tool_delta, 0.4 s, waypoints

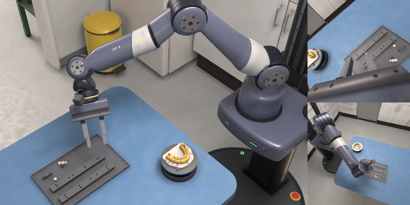R -167 957 773, 19 76 -62, -97 3 -25, 36. Base. Camera 1061, 0 72 70, 100 0 0

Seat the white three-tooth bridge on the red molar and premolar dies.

R457617518485505511500 B500500500
